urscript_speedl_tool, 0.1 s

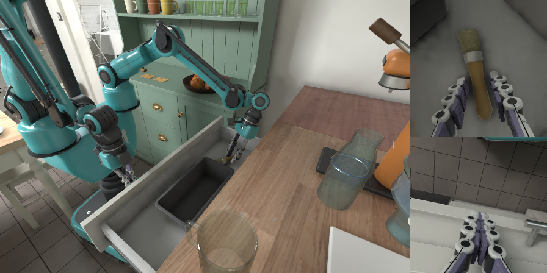R -254 516 439, 14 99 -10, 58 0 81, 0. L 107 543 627, -38 91 -17, -41 0 91, 32. Camera 1328, -1 58 82, 100 1 0

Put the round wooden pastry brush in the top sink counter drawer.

speedl(in_tool([0.000, 0.000, 0.000, 0.00, 0.00, 0.00]), a=5) # right
rq_move(254) # right
speedl(in_tool([0.000, 0.000, 0.000, 0.00, 0.00, 0.00]), a=5) # left
rq_move(158) # left
